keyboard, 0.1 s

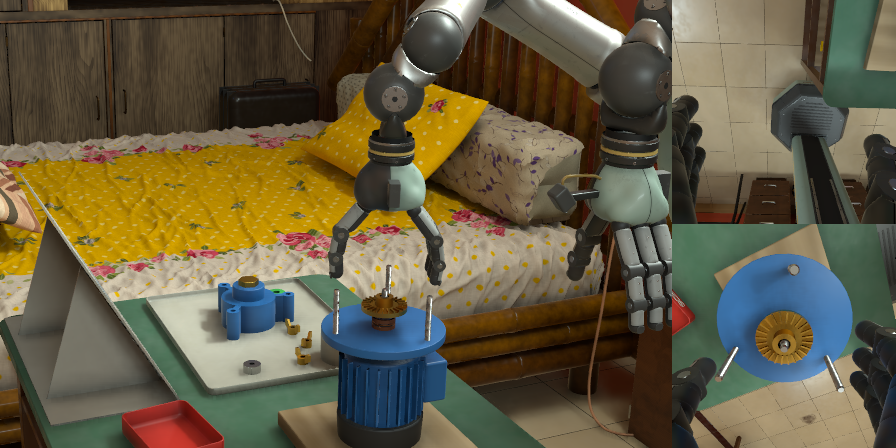R 78 511 1390, -1 100 1, 100 1 6, 111, tips 0 -65 145, 23 63 147, 0 63 147, -23 63 147. L 316 442 1146, 0 100 0, -37 0 93, 126, tips 0 76 145, 23 -74 147, 0 -74 147, -23 -74 147. Base. Camera 781, 1 31 95, 100 -2 0

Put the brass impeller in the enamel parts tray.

R> f6 x18 thumb 0 3 0 index 0 -4 0 middle 0 -3 0 ring 0 -4 0
